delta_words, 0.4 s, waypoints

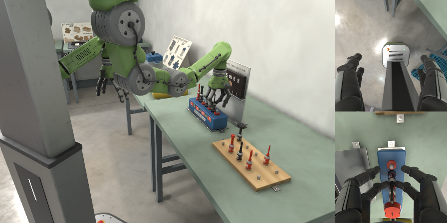R 235 472 1032, 1 100 2, -94 1 -35, 45, tips 18 -31 147, 18 30 147, -18 15 140, -18 -12 140. L -259 420 1021, 0 100 0, 86 0 -51, 126, tips 18 74 147, 18 -74 147, -18 -74 147, -18 74 147. Base. Camera 588, 0 44 90, 100 0 0

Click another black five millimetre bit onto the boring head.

R up 6 tipnear 1 open 1i500500500m500485495r500514495 L right 2 away 1 tipaway 0 B500500500
